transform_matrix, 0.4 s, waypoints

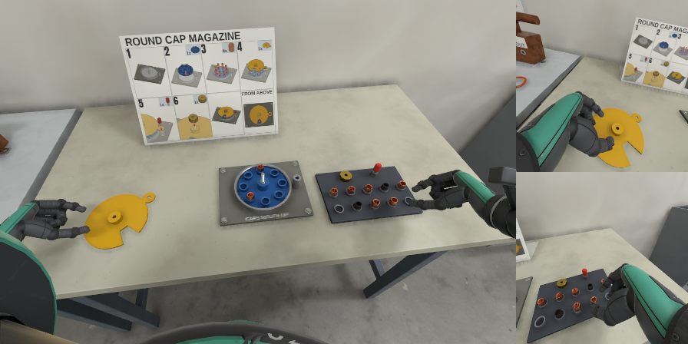R 456 -247 90, 17 58 -80, 96 -28 1, 15, tips 15 26 124, 15 68 126, 6 44 74, -10 40 66, -21 39 59. L 247 457 64, 50 -51 -70, -71 -71 1, 27, tips 15 -18 125, 15 -76 126, 6 -43 74, -10 -40 66, -21 -39 60. Base. Head 13 49. Camera 93 18 532, 61 15 -78, 23 -97 -1
right matrix: 0.224 0.959 0.175 0.456 0.767 -0.284 0.576 -0.247 0.602 0.005 -0.799 0.090; gripper: 0.015; thumb: 0.015 0.026 0.124; index: 0.015 0.068 0.126; middle: 0.006 0.044 0.074; ring: -0.010 0.040 0.066; little: -0.021 0.039 0.059
left matrix: 0.502 -0.707 0.498 0.247 -0.493 -0.707 -0.506 0.457 0.710 0.008 -0.704 0.064; gripper: 0.027; thumb: 0.015 -0.018 0.125; index: 0.015 -0.076 0.126; middle: 0.006 -0.043 0.074; ring: -0.010 -0.040 0.066; little: -0.021 -0.039 0.060
base: 0.000 0.000 0.000
head: 0.235 0.848

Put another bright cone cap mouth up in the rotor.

right matrix: 0.215 0.962 0.165 0.464 0.773 -0.271 0.573 -0.254 0.597 0.004 -0.802 0.069; gripper: 0.014
left matrix: 0.503 -0.707 0.498 0.247 -0.493 -0.707 -0.506 0.457 0.710 0.009 -0.704 0.064; middle: 0.007 -0.043 0.074; little: -0.021 -0.040 0.060
